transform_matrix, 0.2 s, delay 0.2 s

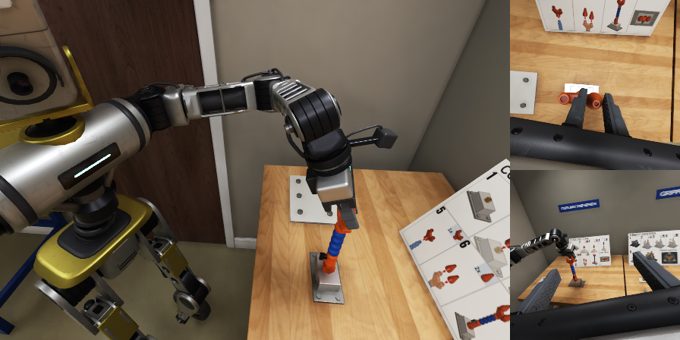R 236 -291 507, 82 56 -10, 57 -82 9, 110. L 560 158 259, 42 10 -90, 25 -97 1, 24. Base. Camera 555 -197 624, -36 68 -64, 89 46 -1
right matrix: 0.031 0.569 0.822 0.236 0.133 -0.817 0.561 -0.291 0.991 0.091 -0.101 0.507; gripper: 0.110
left matrix: 0.870 0.253 0.424 0.560 0.231 -0.967 0.103 0.158 0.436 0.008 -0.900 0.259; gripper: 0.024
base: 0.000 0.000 0.000

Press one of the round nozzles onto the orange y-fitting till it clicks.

right matrix: 0.032 0.569 0.822 0.237 0.133 -0.817 0.560 -0.291 0.991 0.091 -0.101 0.507
left matrix: 0.872 0.254 0.418 0.559 0.231 -0.967 0.106 0.160 0.431 0.004 -0.902 0.243; gripper: 0.000
